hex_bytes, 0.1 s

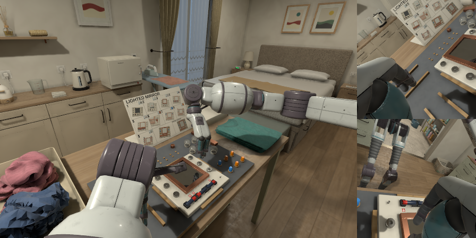R 107 472 647, -1 100 -1, 17 -1 -99, 9, tips 21 37 153, 23 79 155, 9 55 92. L -108 427 355, 0 100 0, 40 1 -92, 119, tips 21 12 152, 30 -128 154, 6 -128 154. Base. Camera 599, 1 44 90, 100 -2 0

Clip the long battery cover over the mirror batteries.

800800800800800800EB3800800800800800800800800800800800800800800800006800800800800800800800800800813801801
